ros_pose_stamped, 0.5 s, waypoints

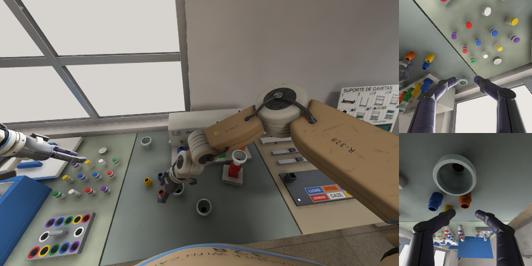R 324 118 69, 6 53 -85, -99 10 0, 37, tips 0 -27 146, 0 27 147. L 411 381 222, 36 -22 -91, 52 85 0, 30, tips 0 24 146, 0 -23 146. Base. Head -7 45. Camera 98 -7 609, 69 -9 -72, -12 -99 0
right_pose: {position: {x: 0.3242, y: 0.1178, z: 0.0687}, orientation: {x: -0.644, y: 0.714, z: 0.184, w: 0.205}}
right_gripper: {position: 0.0372}
right_thumb: {thumb_x: 0.0000, thumb_y: -0.0273, thumb_z: 0.1462}
right_index: {index_x: 0.0000, index_y: 0.0265, index_z: 0.1465}
left_pose: {position: {x: 0.4110, y: 0.3809, z: 0.2219}, orientation: {x: 0.265, y: 0.940, z: -0.058, w: 0.208}}
left_gripper: {position: 0.0300}
left_thumb: {thumb_x: 0.0000, thumb_y: 0.0241, thumb_z: 0.1462}
left_index: {index_x: 0.0000, index_y: -0.0226, index_z: 0.1461}
base: {forward: 0.0000, left: 0.0000, turn_left: 0.000}
head: {pan: -0.122, tilt: 0.794}

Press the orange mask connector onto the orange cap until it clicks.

right_pose: {position: {x: 0.3247, y: 0.1218, z: 0.0487}, orientation: {x: -0.644, y: 0.714, z: 0.183, w: 0.205}}
right_gripper: {position: 0.0281}
right_thumb: {thumb_x: 0.0000, thumb_y: -0.0218, thumb_z: 0.1452}
right_index: {index_x: 0.0000, index_y: 0.0205, index_z: 0.1455}
left_pose: {position: {x: 0.4109, y: 0.3807, z: 0.2223}, orientation: {x: 0.265, y: 0.939, z: -0.059, w: 0.209}}
left_gripper: {position: 0.0303}
left_index: {index_x: 0.0000, index_y: -0.0222, index_z: 0.1461}
base: {forward: 0.0003, left: -0.0001, turn_left: -0.001}
